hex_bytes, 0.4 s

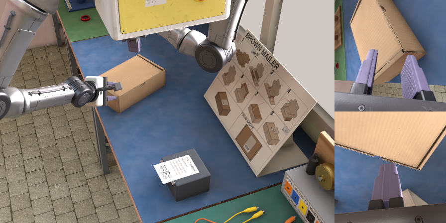R -119 859 1325, 0 100 0, 25 0 97, 0. L -197 933 1175, 49 53 70, -3 81 -59, 36. Base. Camera 1916, 0 66 75, 100 0 0

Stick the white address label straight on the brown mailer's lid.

800800800800800800FFFBD8ACB6829D1C12BC49E3800800800
